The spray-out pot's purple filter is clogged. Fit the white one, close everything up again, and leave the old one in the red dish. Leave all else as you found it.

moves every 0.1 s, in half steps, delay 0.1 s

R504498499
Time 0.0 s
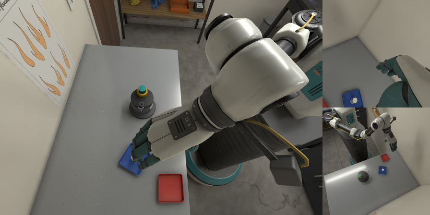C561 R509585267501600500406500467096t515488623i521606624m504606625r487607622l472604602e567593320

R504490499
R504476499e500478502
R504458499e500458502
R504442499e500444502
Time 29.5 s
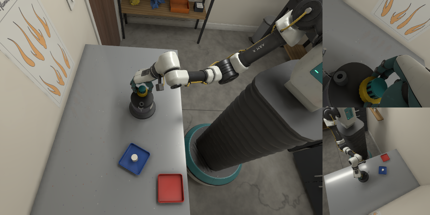C561 R489660358500600501400500504043t515518624i524577625m505575625r490541560l479540554e587637377

R506498497498382498500
R506498497500384498500r500501498l500501498
R508498499500388498500
R508498499500390498500r499501499l500501499
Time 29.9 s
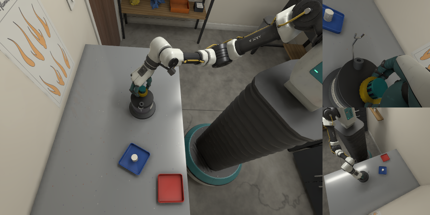C561 R489660358500600501427500432043t514518624i524577625m505575625r490541557l479540552e580630394

R508498499500390498500
R506498501499394496500
R508498501499406496500
R508498501499416496500
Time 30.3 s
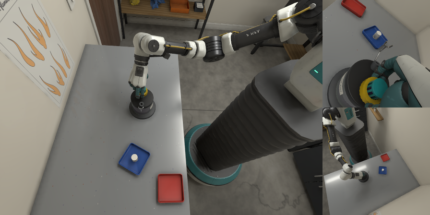C561 R488660358499600500492500400043t514517624i523576625m505575625r490542557l478541552e566619390

R508498501502426498500
R508498501502438498500
R510496500502454498500t502511499i500494499m500494499
R511496502502476500500t500501500i500499500m500499500
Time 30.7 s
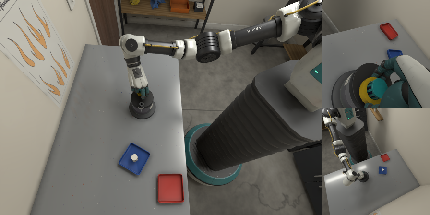C561 R488660358500600499546500411043t514517624i523576625m505575625r490542557l478541552e552602374

R509496503t500498500i500502500m500502500
Rt500497500i500504500m500504500
Rt500496500i500505500m500505500
hold
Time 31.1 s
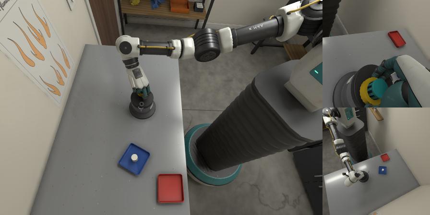C561 R489660358500600500552500415048t513514624i524578625m505577625r490542557l478541552e551601373

Rt500498500i500502500
R504494497500500500500t501500500m500502500r500499502l500499502
R504496497500508500500m501501500r500499504l500499504
R504496499500526500500m501501500l500499503
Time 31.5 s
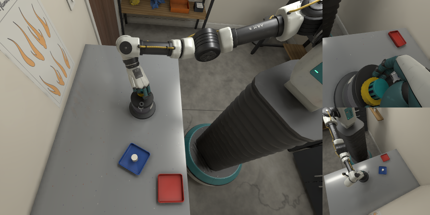C561 R489660358500600500552500414055t513512624i524581625m505581625r490542558l478541552e551601373

R506496501500546500500t501500500r501498504l501498503
R507496503500562500500r500499505l501498503
R506496499500572500500
R504496499500584500500r500501503
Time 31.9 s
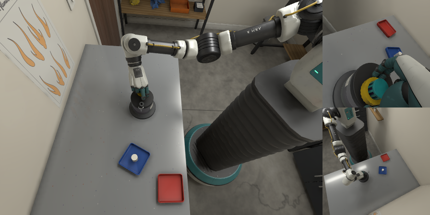C561 R489660358500600501527500404055t514512624i524581625m506582625r490540562l479539556e558611382

R504496497500596500500r500500502l500500502
R504496497500606500500
R503496495498608502500r500500501
R504496497498608502500l501501501
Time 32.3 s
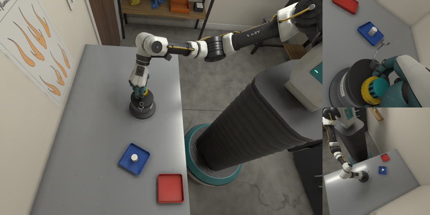C561 R489660358501600501464501407055t514512624i524581625m506582625r490540566l478538559e572623394

R504496497500612500500
R502496498500614500500
R501498496502618500500
R502498498502618500500
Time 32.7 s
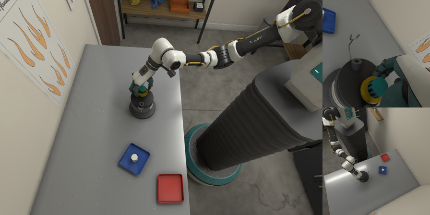C561 R489660358501600500409500457055t515512624i524582625m506582625r490540566l479539560e584633390

R502498498502618500500
R502498498502618500500
R502498498502618500500
R502498498502618498500
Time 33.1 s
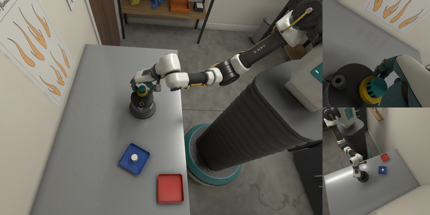C561 R489660358500600499411500545055t515512624i524582625m506582625r490540566l479539560e585636365

R502496498502618498500
R502496498504612497500t500505500i500495500m500495500
R504496497504590497500
R504494497502560498500t500505500i500495500m500495500
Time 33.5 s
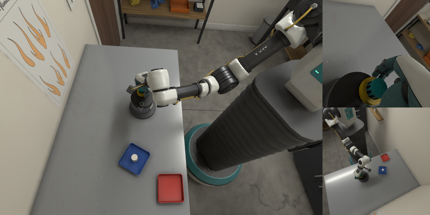C561 R489660358500600499461501592053t515512624i524581625m506581625r490540566l479539560e576628354

R504494499500530500500t501499500i500495500m500495500
R504494499i500501500m500495500
Rt501502500i500499500m500499500
Rt501512499i499497499m500498499r500500498l500500499
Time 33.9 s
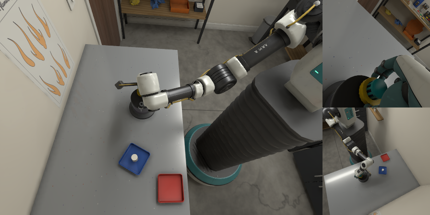C561 R489660358500600500487500599048t515513624i524577625m506575626r490540566l479539560e571622351

Rt501518498i499492499m500494498r500500497l500500497
Rt501521497i499490499m500490497
Rt501519496r500500497l501500497
Rt501520496i499487498m500488497r500500497l501501497
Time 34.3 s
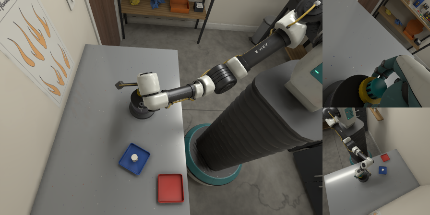C561 R489660358500600500487500599044t515517624i524577625m506575625r490540564l479539557e571622351

Rm500489497
R500496500i499488498r500500497l500500498
Rr500500497l500500498
hold
